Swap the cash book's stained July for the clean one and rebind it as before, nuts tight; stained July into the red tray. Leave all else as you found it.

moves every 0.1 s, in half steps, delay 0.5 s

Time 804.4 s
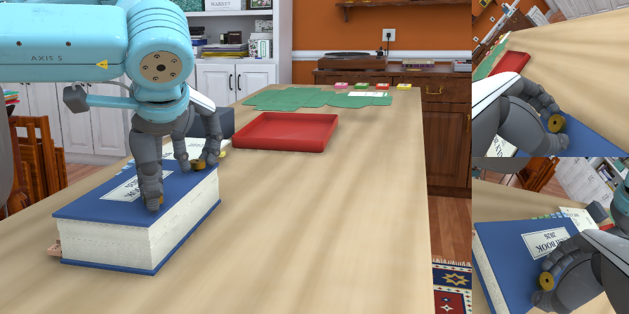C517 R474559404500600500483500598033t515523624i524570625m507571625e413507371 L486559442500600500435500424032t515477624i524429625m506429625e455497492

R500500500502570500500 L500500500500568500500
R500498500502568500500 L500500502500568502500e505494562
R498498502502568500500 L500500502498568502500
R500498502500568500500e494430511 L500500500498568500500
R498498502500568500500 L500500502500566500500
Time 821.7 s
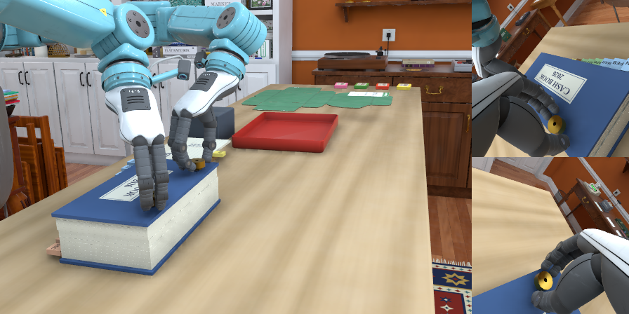C517 R474558405500600501518501402032t515523624i524570626m506570625e416489384 L486558442500600500564500577032t515477624i524430625m507430626e460507513

Rt502516495i499493498m500494498 Lt501484495i499506498m499507497
Lt501486496
R502498498500492502500t502515496i499492498m499494498 L502498498500492500500t500492498i500504499m500505498
R502498498500480502500 L502496498500478502500
R502498500500462500500 L500496500500462500500t500491498i499505499m500506498e508490551
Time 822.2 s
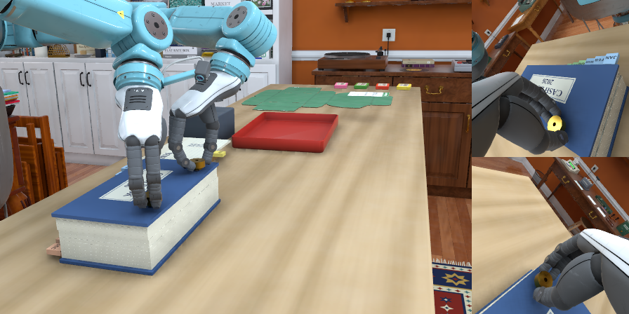C517 R473558405501600500500500400020t515529624i524564625m506564625e417490388 L486558443500600500577500564020t515472624i524437625m507436626e459507506

R502498500500444500500m500495498 L500498500500444500500t500489497
R500498500502434500500 L500498500500434500500t500487496i499506498m500507497
R500498500502430500500 L502498500498430500500t501486496i499506498e499478573
R500498500502430500500 L502498500498430500500
R500498500500432500500e470484448 L500498500500430500500
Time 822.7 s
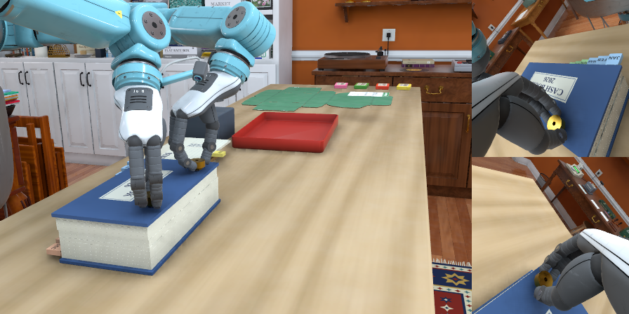C517 R473558405499600500507500400017t515530624i524563625m506562625e417489387 L486558443500600500572500570018t515470624i524437625m506436625e459508508

R500500500500432500500 L500498500500430500500t501487496
R500498500502430500500 L502498500498430500500
R500498500502432500500e466498449 L502498500498432500500
R500500500502434500500 L500498502500432500500
R500500502502434500500 L500498502500432500500e492458489
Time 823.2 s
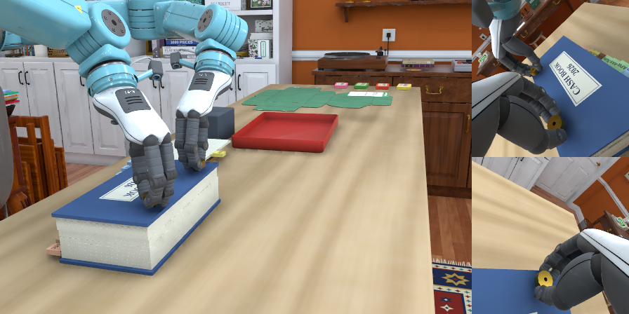C517 R473558405499600500561501421017t515531624i524564626m506562625e411485374 L486558443500600500522500598017t515469624i524438625m507436625e460503527

R498500500500432500500 L500498500500432500500
R498500500500430500500 L500498500500430500500
R498500500500430502500e483508478 L500498500500428500500t501492498i499504499m500506498
R498500500502432500500 L500498500500428500500t501491498
R498500502502432500500 L500498502500430500500t501492498
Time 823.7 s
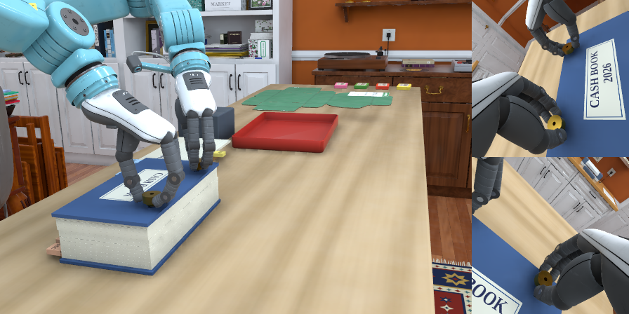C517 R474558404500600500596500472017t515531624i524564626m506562625e402484361 L486558443500600500460500592017t515469624i524438625m507436625e457489531

R498500500500430500500 L500498500500430500500
R498500500500430500500e501534494 L500498500500430500500e497494440
R498500500500430500500e517558504 L500498502500430500500
R498500502500430502500 L500498502500430500500
R498500500500430502500 L500500500502430500500t500490497
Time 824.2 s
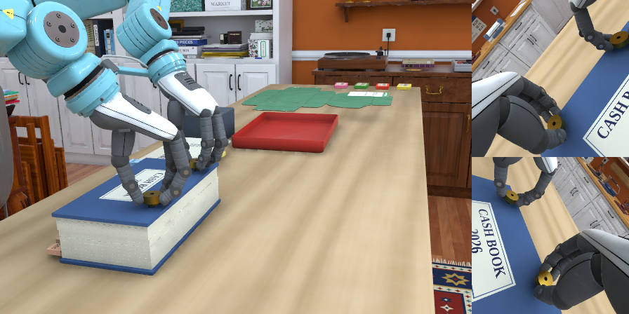C517 R474558404500600500594500535017t515531624i524564626m506563625e396487353 L486558442500600500413500549018t515469624i524437625m507436625e457485524

R496500501500428500500 L498498500502432500500t500491497m499505498
R496500501500428500500t500513496i498490497m500493497e542518550 L498498500500432500500e487512441
R496500501498430500500 L498500500500432500500t501490497
R498500500498436500500 L498498502500438500500
R498500498498450500500 L498498500500452500500
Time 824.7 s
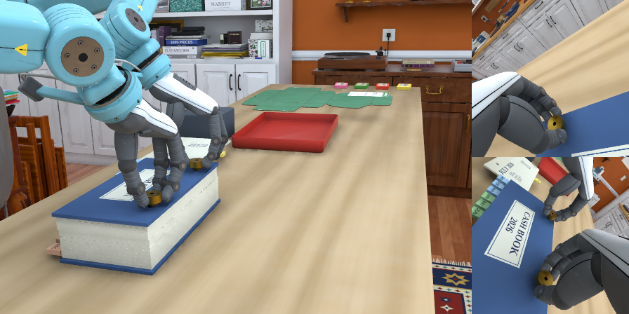C517 R474558404500600501555500584017t515532624i524564626m506563625e399501352 L486558442500600500401500487018t515470624i524438625m507436625e456485508

R498500498498468500500 L498498500502468500500t501489497
R498500498498484500500 Lt501487497i499505499m500506498
Rt501507498i499495499m500496499 L498500500500496500500t500493498i499503499m500503499
Rt500501500i500499500m500499500 Lt500499500i500501500m500501500
Rt500499500i500501500m500501500 Lt500501500i500499500m500499500
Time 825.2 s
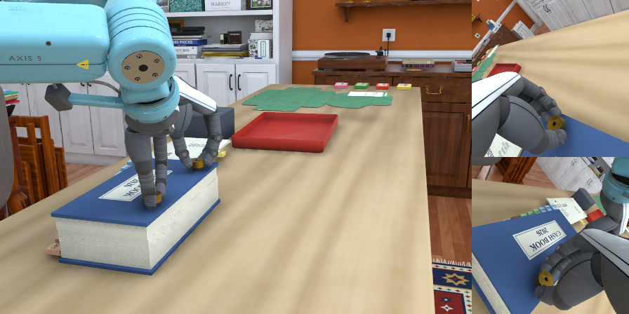C517 R474558404500600501494499600017t514532624i524564626m506563625e410507366 L486558442500600500427500431018t515470624i524438625m506436625e454489493

Rt500499500i500502500m500502500 Lt500502500i500498500m500498500
Rt500499500i500502500m500502500 Lt500502500i500498500m500498500
Rt501498500i500503500m500502500 Lt500503500i500498500m500497500
Rt501494500i500505500m500506500 Lt500504500i500494500m500496500
Rm500507500 Lt500504500m500496500
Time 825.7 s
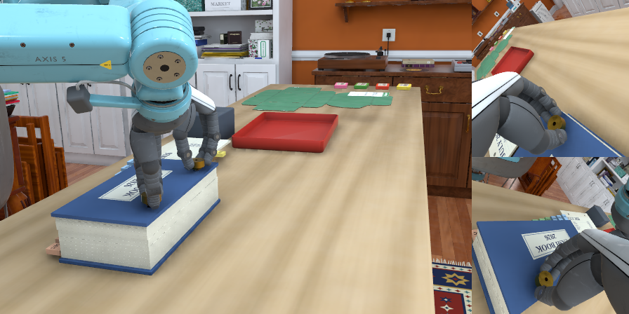C517 R474558405499600501479499598019t514530624i524565626m506563625e413508372 L486558442500600500439500421019t515471624i524437625m506436626e453491490

Rm500504500
hold
R500498500500508500500i500500499m500499500 L500500500500508500500
R500498500500520500500 L500500500500520500500
R500500500500536500500 L500498500500536500500e506482525
